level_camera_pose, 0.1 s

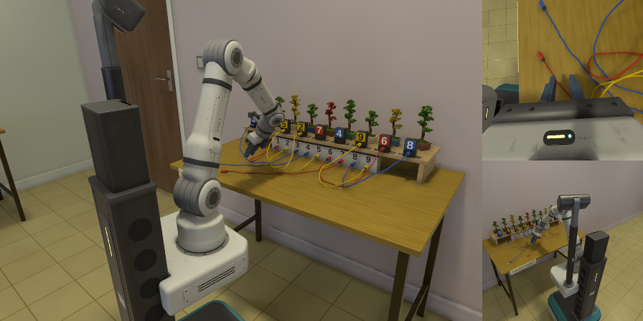R 16 478 1319, -43 82 37, 66 0 75, 26. Base. Camera 568, -1 36 93, 100 4 0
R504619580457582537566500575026 B500500500

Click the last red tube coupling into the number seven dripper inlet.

R493620580451582529551501586026
